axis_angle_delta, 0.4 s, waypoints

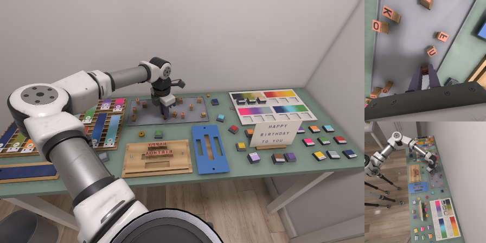R 786 -58 31, 0 0 -100, -90 -45 0, 16. Base. Head -13 48. Camera 247 -17 571, 65 -15 -74, -22 -98 0

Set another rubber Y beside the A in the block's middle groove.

position: -0.3 0.2 3.9; rotation: -0.03 -0.08 -1.00 1.0; gripper: 0.9
base: 0.0 0.0 0.0
